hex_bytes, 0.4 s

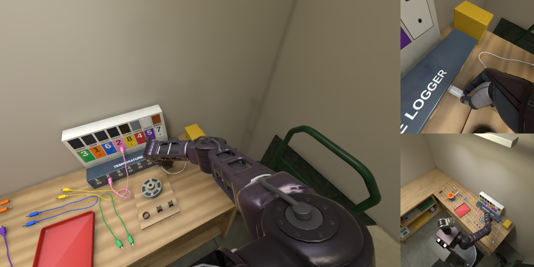R -190 684 451, -50 86 8, 81 42 41, 0, tips 11 33 104, 14 47 106, 5 38 53, -8 36 47, -18 35 43. Base. Head -37 46. Camera 724, 0 72 69, 100 0 0

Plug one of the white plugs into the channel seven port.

8027FE805800800800D267F668F8547C599185A8007ED8488017EE8528067F0846800800800800800
